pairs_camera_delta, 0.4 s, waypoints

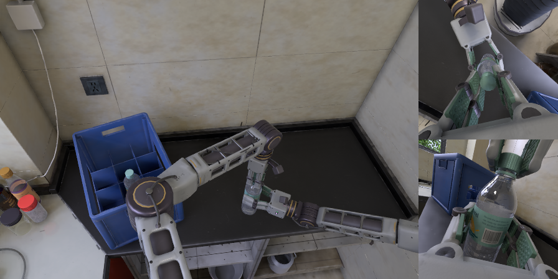R 159 207 1105, -91 -32 25, 40 -68 62, 55. L 168 142 1027, -1 67 75, -47 65 -59, 27. Camera 1088, 1 -67 -75

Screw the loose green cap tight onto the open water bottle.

R: position x=+0 y=-1 z=-2 rotation rx=+0.0 ry=+0.0 rz=-0.1 grip=-4 | L: position x=+0 y=+3 z=+3 rotation rx=-0.1 ry=+25.0 rz=+27.9 grip=-27
